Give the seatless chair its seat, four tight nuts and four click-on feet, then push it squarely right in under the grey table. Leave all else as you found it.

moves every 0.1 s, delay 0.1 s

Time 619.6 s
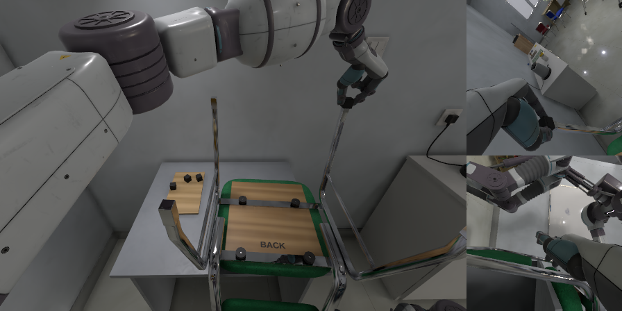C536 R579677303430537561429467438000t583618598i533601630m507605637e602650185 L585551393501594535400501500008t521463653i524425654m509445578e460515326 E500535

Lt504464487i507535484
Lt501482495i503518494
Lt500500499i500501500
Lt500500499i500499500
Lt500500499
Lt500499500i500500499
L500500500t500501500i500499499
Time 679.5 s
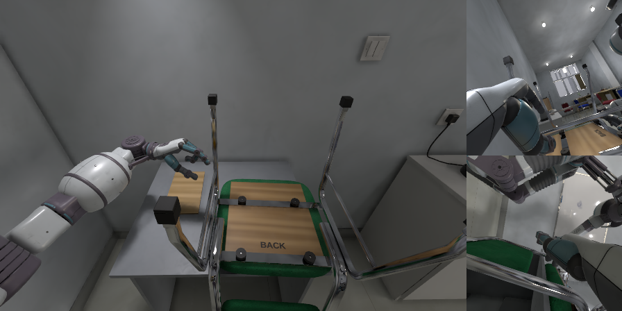C536 R577673296443534575418479447000t583618598i533601630m507605637e591649169 L468609380577558474438578492035t522480653i521404655m509446593e381602290 E500535

Lt559456485i505449488m497469552
Lt560431464i511438477m496407555
Lt528420447i513448472m499372511
Lt491432451i510474481m501400478
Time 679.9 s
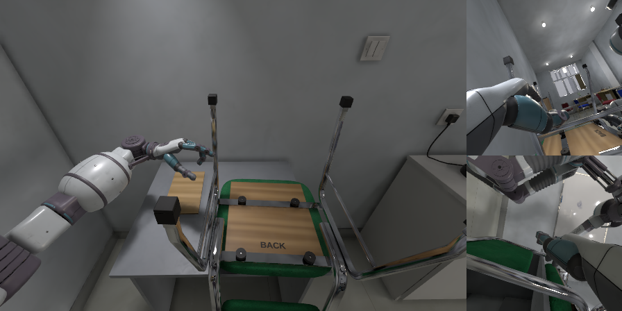C536 R577673296443534575418479447000t583618598i533601630m507605637e591649169 L468609380577558474438578492036t582439640i526355644m505411649e381602290 E500535

Lt480460471i506489490
Lt490489493m501495495
Lt498500501i500515509m500513510
Lt500502503i497545515m500540519
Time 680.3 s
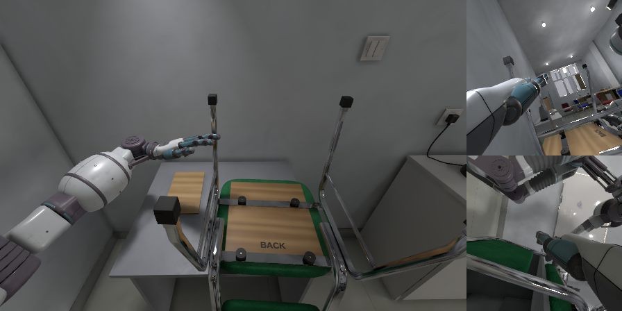C536 R577673296443534575418479447000t583618598i533601630m507605637e591649169 L468609380577558474438578492033t577374591i537327624m506313629e381602290 E500535

Lt502504504i496559508m500563511
Lt504505504i498548496m500559499
Lt505505502i499527491m500538490
Lt505503501i500511494
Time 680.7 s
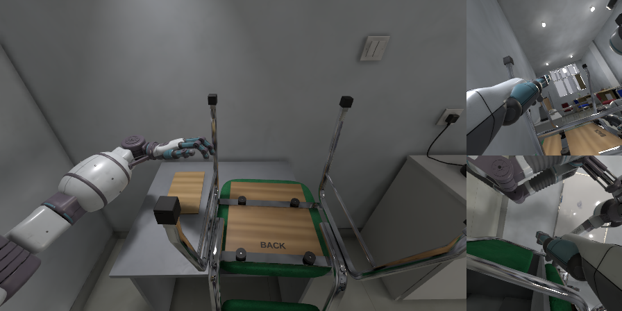C536 R577673296443534575418479447000t583618598i533601630m507605637e591649169 L468609380577558474438578492000t579378596i533388636m506379645e381602291 E500535

Lt503503502
hold
Le504503500
Le510512498
